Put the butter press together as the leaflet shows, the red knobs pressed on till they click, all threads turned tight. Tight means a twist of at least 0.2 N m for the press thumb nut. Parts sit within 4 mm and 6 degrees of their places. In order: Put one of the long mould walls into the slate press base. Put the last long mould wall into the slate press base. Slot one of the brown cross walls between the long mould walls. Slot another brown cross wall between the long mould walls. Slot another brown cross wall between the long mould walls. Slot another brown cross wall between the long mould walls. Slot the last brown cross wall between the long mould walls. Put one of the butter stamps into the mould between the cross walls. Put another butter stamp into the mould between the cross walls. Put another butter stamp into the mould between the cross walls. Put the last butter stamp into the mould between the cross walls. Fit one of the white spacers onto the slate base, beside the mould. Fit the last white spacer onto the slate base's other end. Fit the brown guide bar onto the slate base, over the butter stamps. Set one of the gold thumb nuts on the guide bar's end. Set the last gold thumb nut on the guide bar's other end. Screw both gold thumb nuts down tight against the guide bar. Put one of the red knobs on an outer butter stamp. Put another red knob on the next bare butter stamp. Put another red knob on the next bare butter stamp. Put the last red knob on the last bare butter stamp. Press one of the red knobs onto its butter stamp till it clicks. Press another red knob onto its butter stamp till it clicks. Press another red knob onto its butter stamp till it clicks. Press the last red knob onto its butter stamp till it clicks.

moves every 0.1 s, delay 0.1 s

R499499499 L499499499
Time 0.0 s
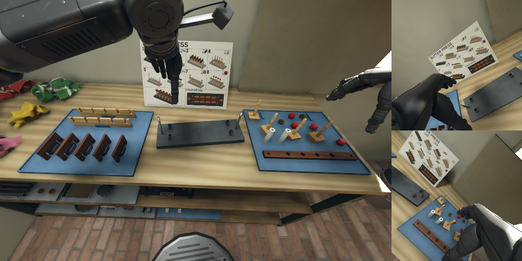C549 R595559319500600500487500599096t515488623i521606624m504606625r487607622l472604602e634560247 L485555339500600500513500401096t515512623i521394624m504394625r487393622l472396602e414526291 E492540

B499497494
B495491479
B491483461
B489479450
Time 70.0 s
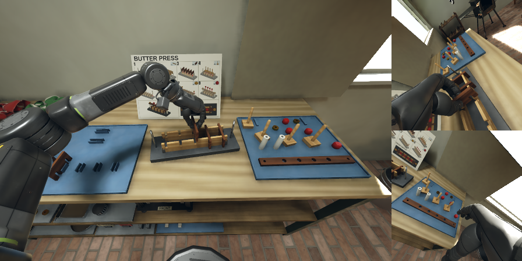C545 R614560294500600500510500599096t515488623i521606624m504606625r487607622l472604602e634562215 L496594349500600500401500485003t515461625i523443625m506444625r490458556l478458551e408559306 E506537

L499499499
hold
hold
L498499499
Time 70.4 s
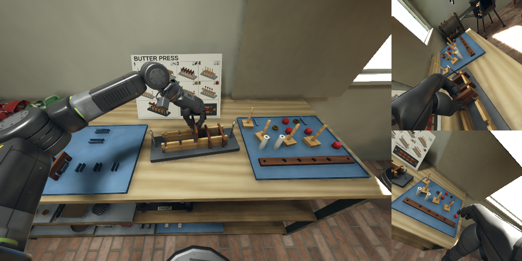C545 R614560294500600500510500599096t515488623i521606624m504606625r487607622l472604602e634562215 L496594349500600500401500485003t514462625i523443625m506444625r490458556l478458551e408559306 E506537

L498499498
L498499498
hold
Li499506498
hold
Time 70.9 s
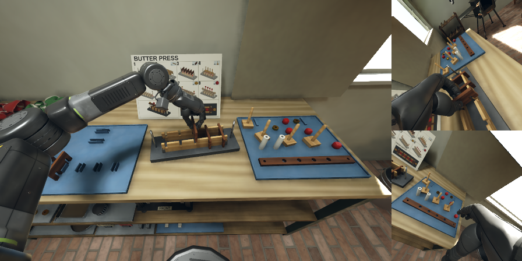C545 R614560294500600500510500599096t515488623i521606624m504606625r487607622l472604602e634562215 L495594349500600500401500485003t514462625i523443625m506444625r490458556l478458551e407559306 E506537

hold
hold
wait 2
L498500499500503499500
L497502500499505497500
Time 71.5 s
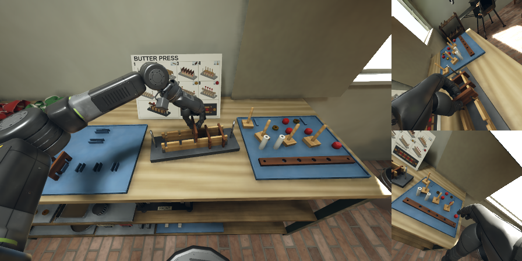C545 R614560294500600500510500599096t515488623i521606624m504606625r487607622l472604602e634562215 L495594349501600500401501487003t514462625i523443625m506444625r490458556l478458551e407559306 E506537

hold
L498501500500502499500
L499501499
L499504498
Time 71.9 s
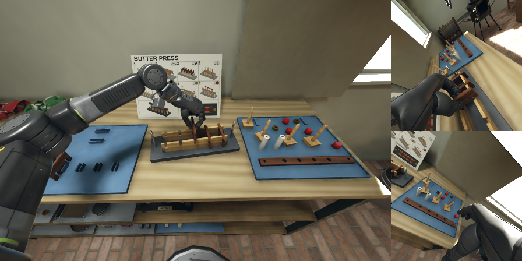C545 R614560294500600500510500599096t515488623i521606624m504606625r487607622l472604602e634562215 L495595349503600500400503491003t514462625i523443625m506444625r490458556l478458551e407560306 E506537

L499506498
L499506499
L499504500
L499503500
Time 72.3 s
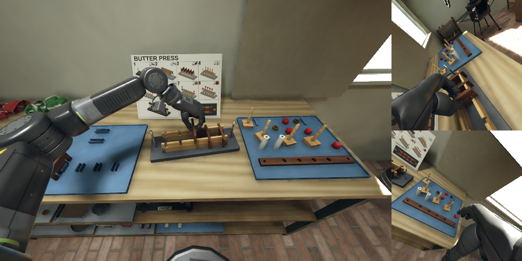C545 R614560294500600500510500599096t515488623i521606624m504606625r487607622l472604602e634562215 L495598349503600500400503491003t514462625i523443625m506444625r490458556l478458551e407562305 E506537

hold
hold
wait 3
L499504498e499499500
L499509498499499499500
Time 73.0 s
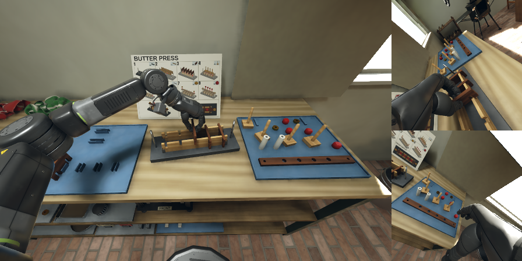C545 R614560294500600500510500599096t515488623i521606624m504606625r487607622l472604602e634562215 L495598349503600500400503491003t514462625i523443625m506444625r490458556l478458551e407562305 E506537

L499510499
L499507500
L499506500
L499505499
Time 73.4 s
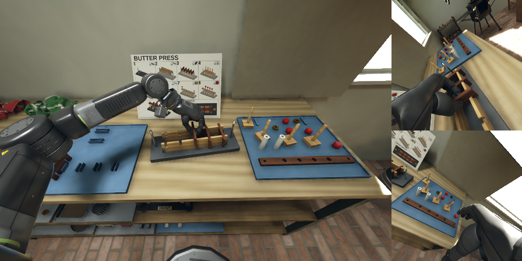C546 R614559294500600500510500599096t515488623i521606624m504606625r487607622l472604602e634562215 L495602349503600499401503490003t514462625i523443625m506444625r490458556l478458551e407563305 E506537

L499504499
L499503499
hold
hold
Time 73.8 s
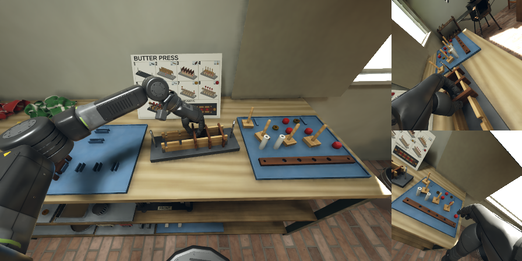C546 R614559294500600500510500599096t515488623i521606624m504606625r487607622l472604602e634562215 L495604349503600499401503490003t514462625i523443625m506444625r490458556l478458551e406564305 E506537

hold
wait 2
L499504499
L499508499t501484495m499510495
L499509499
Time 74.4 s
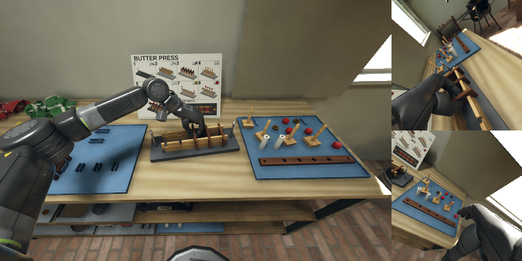C546 R614559294500600500510500599096t515488623i521606624m504606625r487607622l472604602e634562215 L495606349503600499401503490003t514462625i523443625m506444625r490458556l478458551e406565305 E506537

L499505499t500488496i500505498m499508496
L499502499t500496499i500502500m500503499
L499501499t500501500i500499500m500499500
Li499498500m500498500
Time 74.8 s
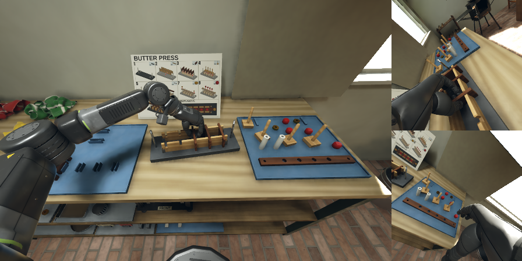C546 R614559294500600500510500599096t515488623i521606624m504606625r487607622l472604602e634562215 L495608349503600499401503490005t515463625i524443626m506444625r490458556l478458551e406566304 E506537

Lt500501500i499498500m500498500
Lt500502500i500497500m500498500
Lt500507499i500495500m500495500r500501501l500501501
Lt500511499i501490500m500490500r500503503l500500503
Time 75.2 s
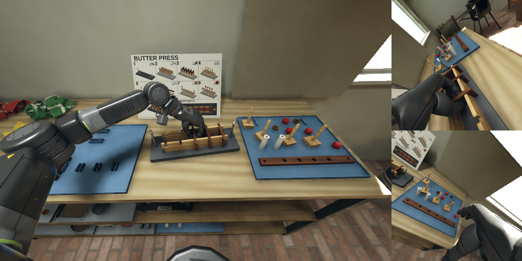C546 R614559294500600500510500599096t515488623i521606624m504606625r487607622l472604602e634562215 L495608349503600499401503490011t514466625i523439625m506440625r490458556l478458551e406566304 E506537

Lt500508499i500493500m500492500r500502506l500501504
Li500497500
Lr500500503l501503504
L499492499r500500502l501502503
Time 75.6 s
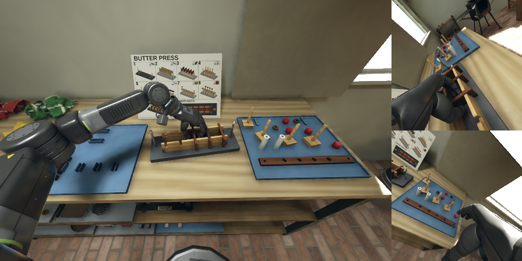C546 R614559294500600500510500599096t515488623i521606624m504606625r487607622l472604602e634562215 L495608349503600499401503490026t514474624i523433625m506433625r490460562l478459555e406566304 E506537

L499480499r500500502l501501503
L493468497r500500502
L479463492r500500502l500500502e483481493
L464467486r500500502l500500501
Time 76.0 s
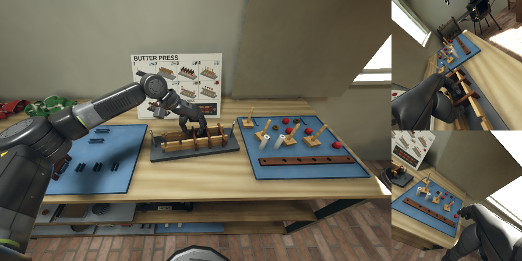C546 R614560294500600500510500599096t515488623i521606624m504606625r487607622l472604602e634562215 L492598347503600499401503490026t514474624i523433625m506432625r490460565l479461559e403562303 E506537

L453478481500501500500
L448488478500502501500
L447494478500502501500i501500500
L446497478
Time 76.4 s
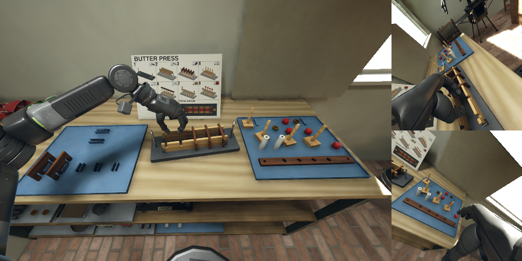C545 R614560294500600500510500599096t515488623i521606624m504606625r487607622l472604602e635562215 L472592340503600500400503491026t514474624i523433625m506432625r490460566l479461560e388560293 E506537

L445499479499501501500e464496463
L445499480
L443499481500502501500
L444500483
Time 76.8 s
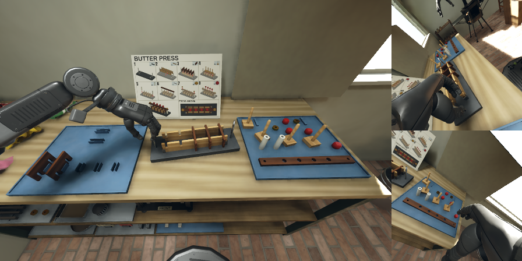C545 R614560294500600500510500599096t515488623i521606624m504606625r487607622l472604602e635562215 L450591332502600500400502493026t514474624i524433625m506432625r490460566l479461560e374558277 E506537

L444500485
L444499487499501500500
L443499488499502501500
L442499490
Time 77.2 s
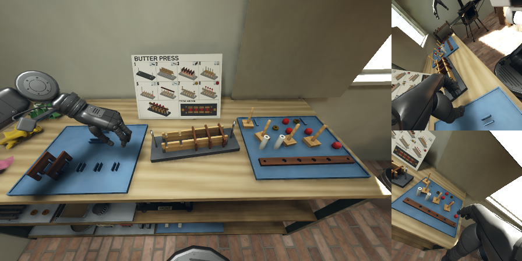C545 R614560294500600500510500599096t515488623i521606624m504606625r487607622l472604602e635562215 L427591327502600500400502495026t514474624i524433625m506432625r490460566l479461560e366557262 E506537

L443500492500501501500
L443500494500501501500
L442500495
L442501496500501501500
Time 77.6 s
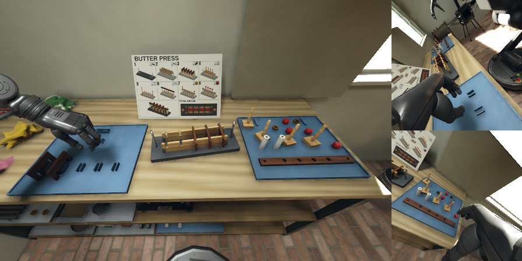C545 R614559294500600500510500599096t515488623i521606624m504606625r487607622l472604602e635562215 L403591324501600500400501496026t514474624i524433625m506432625r490460566l479461560e363555253 E506537

L443501496500502501500
L444503496
L444508497
L454516497
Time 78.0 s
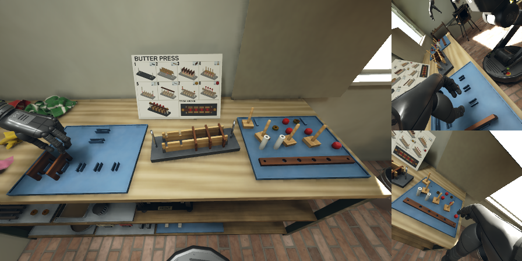C545 R614559294500600500510500599096t515488623i521606624m504606625r487607622l472604602e635562215 L382593322501600500400501498026t514474624i524433625m506432625r490460566l479461560e363555251 E506537

L474527499
L491529500
L499518500
L501506500500501501500
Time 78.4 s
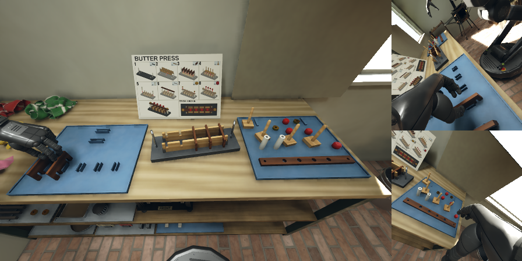C545 R614559294500600500510500599096t515488623i521606624m504606625r487607622l472604602e635562215 L373603322501600500400501498026t514474624i524433625m506432625r490460566l479461560e363556251 E506537

hold
hold
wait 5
L501499501
hold
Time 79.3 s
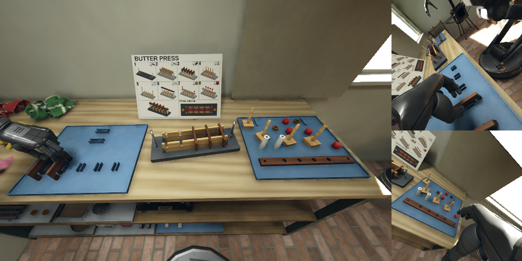C545 R614559294500600500510500599096t515488623i521606624m504606625r487607622l472604602e635562215 L373603322500600500400500499026t514474624i524433625m506432625r490460566l479461560e363556251 E506537

hold
L501499500
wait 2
L501511499
L502522498t501497500i500503500m500503500
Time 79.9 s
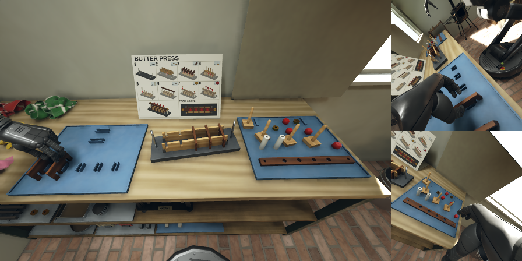C545 R614559294500600500510500599096t515488623i521606624m504606625r487607622l472604602e635562215 L373603322500600500400500499026t514474624i524433625m506432625r490460566l479461560e363556251 E506537

L501523499t501495500i500505500m500505500
L500515500i500506500m500505500
L500507500t500496500i500506500m500505500
Lt500496500i500506500m500505500
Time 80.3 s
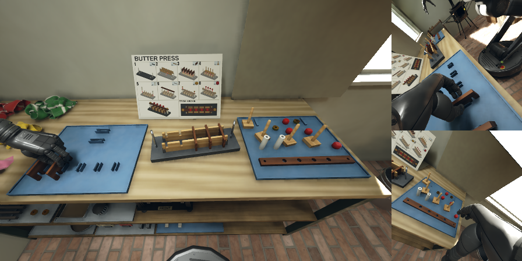C545 R614559294500600500510500599096t515488623i521606624m504606625r487607622l472604602e635562215 L373612322500600500400500499017t515469624i524438626m506437625r490460566l479461560e363557251 E506537

Lt500496500i500506500m500505500
Lt500496500i500506500m500505500
Lt500496500i499506500m500505500
Lt499500500i499502500m500505500
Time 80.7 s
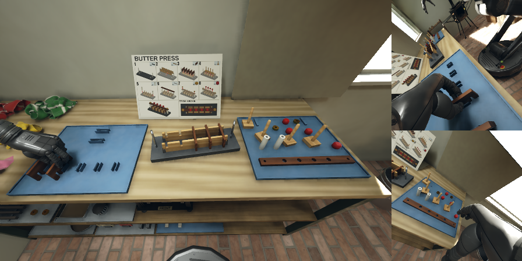C545 R614559294500600500510500599096t515488623i521606624m504606625r487607622l472604602e635562215 L373612322500600500400500499006t515466625i524445626m506443626r490460566l479461560e363557251 E506537

Lt500499499i499502499m500501499
Lt500493498i499505498m500502498r500500499
Lt501486496i499507498m500504498r500500497l500500498
Lt502483495i498508497m500506497l501500497
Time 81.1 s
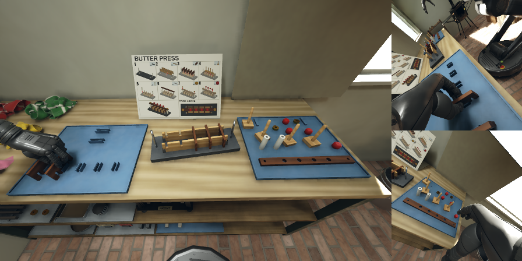C545 R614559294500600500510500599096t515488623i521606624m504606625r487607622l472604602e635562215 L373612322500600500400500499005t515465624i524446626m506445625r490460565l479461559e363557251 E506537

Lt502485495i498509497r500500497
L500493500m499507496r500500497l501499497
L500482500m499507497r500500497
L502467500r500500497l500500498
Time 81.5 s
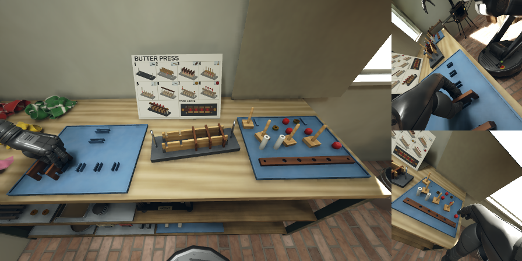C545 R614559294500600500510500599096t515488623i521606624m504606625r487607622l472604602e635562215 L373610322500600500400500499003t515464624i524447626m507445625r490460561l479460556e363557251 E506537

L506453501r500500497l500500498
L514447503
L525448506r500499498l500499498
L535457508
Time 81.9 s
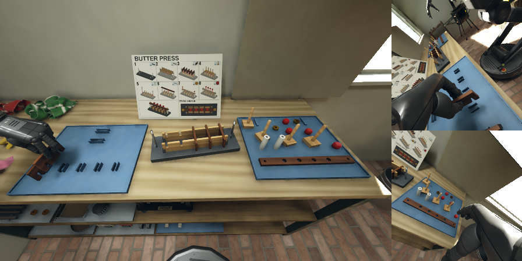C545 R614559294500600500510500599096t515488623i521606624m504606625r487607622l472604602e635562215 L377592323500600500400500499003t515464624i524447626m507445625r490460558l479460553e363555253 E506537

L544466511500499500500
L550476512500498500500r499499499l500499499
L555483513500497499500
L556489513500497499500e507500520
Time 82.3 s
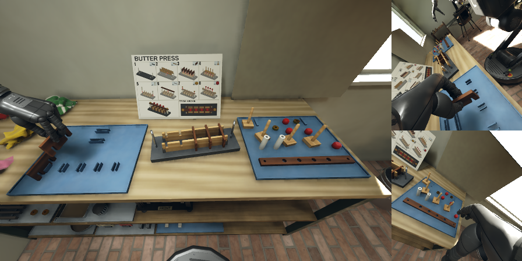C545 R614559294500600500510500599096t515488623i521606624m504606625r487607622l472604602e635562215 L395579327499600500400499497003t515464624i524447626m507445625r490459557l478459552e365556259 E506537

L556494513500497499500r500498499l500499499
L556497513
L557499513500498500500
L557499513500498500500
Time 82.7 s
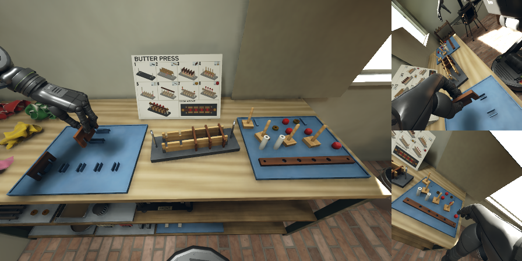C545 R614560294500600500510500599096t515488623i521606624m504606625r487607622l472604602e635562215 L418577332500600500400500494003t515464624i524447626m507445625r490457556l478458551e370557270 E506537

L556499512501498499500
L556499512501498499500e518500528
L556499512501498500500
L557500513500498500500
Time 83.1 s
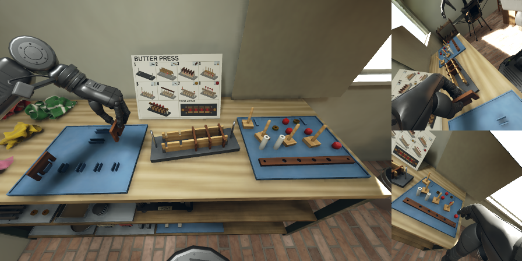C545 R614560294500600500510500599096t515488623i521606624m504606625r487607622l472604602e635562215 L441577338500600500400500491003t515464624i524447626m507445625r490457556l478458551e378557282 E506537

L556501513500497500500
L555502513501497499500
L555504512501497499500e531499528
L552510511e531500525
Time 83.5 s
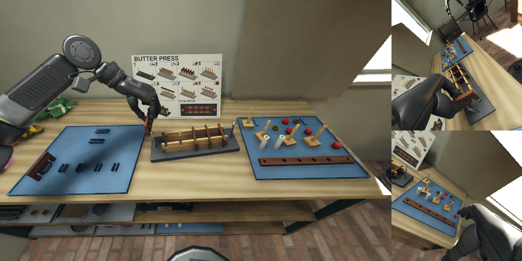C545 R614560294500600500510500599096t515488623i521606624m504606625r487607622l472604602e635562215 L465578343500600500401500487003t515464624i524447626m507445625r490457556l478458551e390558295 E506537

L547519510501499500500
L533529507
L516535503
L502530500
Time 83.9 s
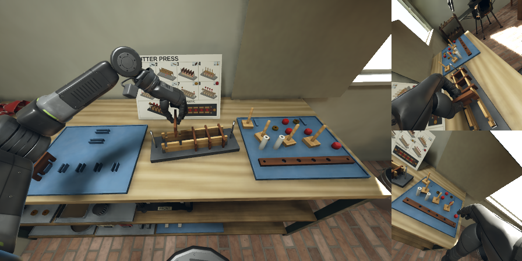C545 R614560294500600500510500599096t515488623i521606624m504606625r487607622l472604602e634562215 L481586347499600500401499486003t515464624i524447626m507445625r490457556l478458551e399560301 E506537

L497518499
hold
L499500499
hold
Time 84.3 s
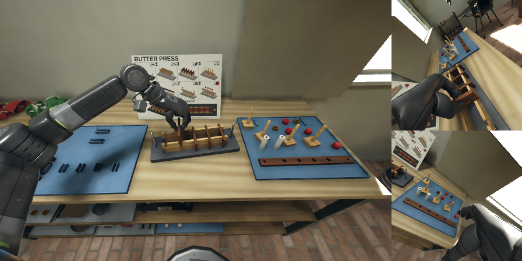C545 R614560294500600500510500599096t515488623i521606624m504606625r487607622l472604602e635562215 L482594347500600501401500486003t515464624i524447626m507445625r490457556l478458551e399565300 E506537

hold
hold
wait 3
L498499499
hold
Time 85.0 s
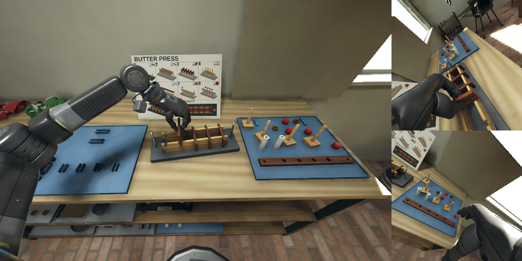C545 R614560294500600500510500599096t515488623i521606624m504606625r487607622l472604602e634562215 L482594347500600501401500485003t515464624i524447626m507445625r490457556l478458551e398565300 E506537

L498499498
hold
hold
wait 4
L499500500499496498500
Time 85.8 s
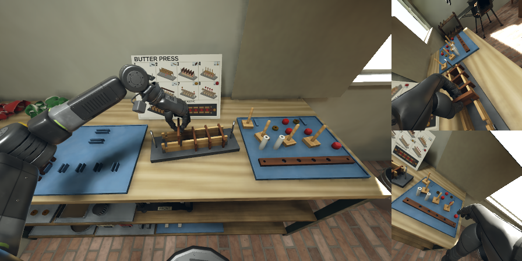C545 R614560294500600500510500599096t515488623i521606624m504606625r487607622l472604602e634562215 L482594347500600501401500485003t515464624i524447626m507445625r490457556l478458551e398565300 E506537

L499502501499493496500
hold
L498500500500498498500
L499501499
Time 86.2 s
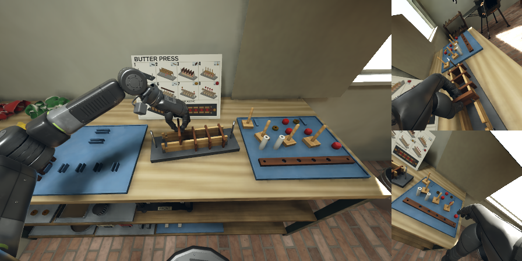C545 R614560294500600500510500599096t515488623i521606624m504606625r487607622l472604602e634562215 L482595347503600500402503479003t515464624i524447626m507445625r490457556l478458551e397566299 E506537

L499504499
L499506499
L499506499t503485495
L499505499
